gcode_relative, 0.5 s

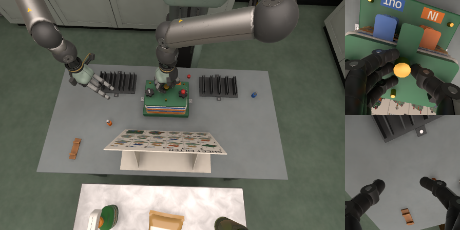R 358 -441 154, 1 0 -100, 33 95 0, 51, tips 0 -35 145, 23 102 129, 0 33 147, -23 102 130. L 340 -100 154, -2 -1 -100, -19 98 -1, 22, tips 0 20 145, 23 -13 146, 0 -20 147, -23 -12 146. Base. Camera 777 -79 906, -37 1 -93, -3 100 3

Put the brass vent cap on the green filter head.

T1 G91 G1 X0.0 Y0.0 Z0.0 A0.0 B0.0 C0.0 S50.4
T2 G91 G1 X0.3 Y-0.7 Z-0.1 A-0.2 B0.0 C-59.5 S6.1
T2 M100 (thumb) 0.0 -4.1 -1.8
T2 M100 (index) 0.0 1.6 -1.2
T2 M100 (middle) 0.0 2.5 -1.3
T2 M100 (ring) 0.0 2.2 -1.0
